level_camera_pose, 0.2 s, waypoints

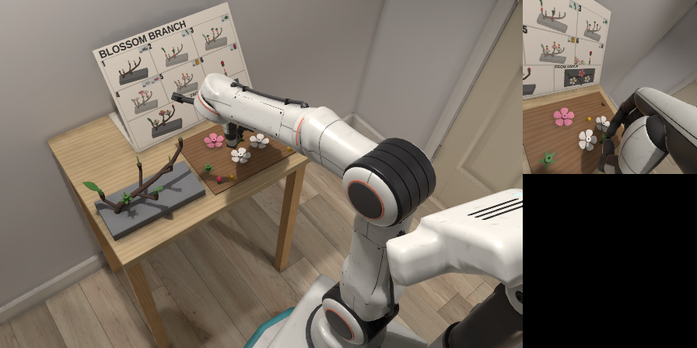R -18 875 808, 2 100 1, 41 -1 91, 0, tips 24 50 155, 27 77 157, 9 63 92, -14 59 82, -31 59 74. Base. Camera 997, 3 79 62, 100 -4 0
R496719452502600501541499591000t500500500i500500500m500500500r500500500l500500500 B500500500

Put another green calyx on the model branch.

R484709446501600500529500596000t501505498i501496498r500501500
